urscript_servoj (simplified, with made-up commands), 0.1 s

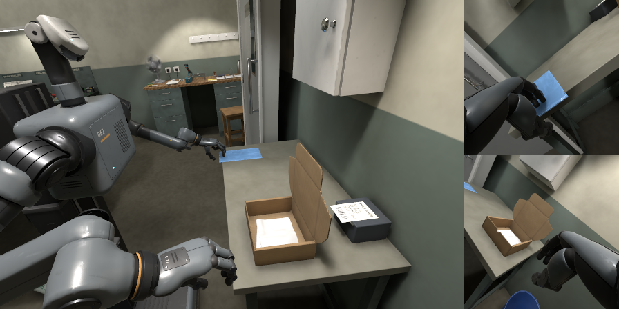R joints -40 53 40 138 84 -50 -15, 419 -398 189, 32 13 -94, 87 36 34, 28, tips 16 25 124, 26 69 125, 6 69 124, -15 70 121. L joints -39 58 -2 118 0 -15 54, 436 426 9, 35 0 -94, -94 0 -35, 44, tips 17 -17 123, 26 -77 125, 6 -77 125, -13 -40 67. Torso joints 619. Base. Camera 469 -660 589, 4 88 -47, 99 -9 -8
right: servoj([-0.7028, 0.9206, 0.6929, 2.4108, 1.4598, -0.8811, -0.2575])
right: rq_move(181)
right: set_thumb([0.016, 0.025, 0.124])
right: set_index([0.026, 0.069, 0.125])
right: set_middle([0.006, 0.069, 0.124])
right: set_ring([-0.015, 0.070, 0.121])
left: servoj([-0.6884, 1.0094, -0.0277, 2.0508, 0.0036, -0.2663, 0.9438])
left: rq_move(139)
left: set_thumb([0.017, -0.017, 0.123])
left: set_index([0.026, -0.077, 0.125])
left: set_middle([0.006, -0.077, 0.125])
left: set_ring([-0.013, -0.040, 0.067])
set_torso([0.619])
set_base([0.000, 0.000, 0.0000])

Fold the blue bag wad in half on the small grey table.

right: servoj([-0.7038, 0.9192, 0.6948, 2.4115, 1.4613, -0.8817, -0.2589])
right: rq_move(180)
right: set_thumb([0.016, 0.024, 0.124])
right: set_index([0.025, 0.069, 0.125])
left: servoj([-0.6909, 0.8649, -0.0023, 2.0221, -0.0832, -0.1776, 0.8927])
left: rq_move(138)
left: set_thumb([0.017, -0.017, 0.124])
left: set_index([0.027, -0.077, 0.125])
left: set_middle([0.006, -0.076, 0.125])
left: set_ring([-0.013, -0.040, 0.066])
set_base([0.000, 0.000, 0.0001])
